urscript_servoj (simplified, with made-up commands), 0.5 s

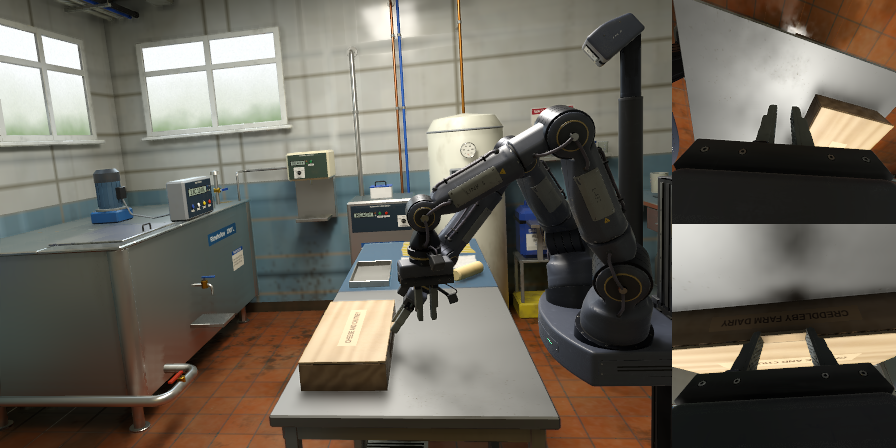R joints -55 59 -39 101 -22 7 53, 556 -10 937, 58 0 -82, 1 100 0, 57. L joints -16 23 -24 94 -6 62 -83, 472 259 1052, 2 -10 -100, 98 19 0, 18. Torso joints 562. Base. Camera 468 1398 1433, 16 -98 -15, -99 -15 -8
right: servoj([-0.9517, 1.0240, -0.6792, 1.7645, -0.3774, 0.1295, 0.9173])
right: rq_move(124)
left: servoj([-0.2710, 0.4090, -0.4173, 1.6339, -0.0989, 1.0859, -1.4506])
left: rq_move(214)
set_torso([0.562])
set_base([0.000, 0.000, 0.0000])

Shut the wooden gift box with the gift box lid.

right: servoj([-0.9395, 1.0331, -0.6689, 1.7566, -0.3779, 0.1371, 0.9133])
right: rq_move(77)
left: servoj([-0.2711, 0.4093, -0.4171, 1.6304, -0.0987, 1.0893, -1.4504])
set_torso([0.561])
set_base([0.000, 0.000, 0.0001])
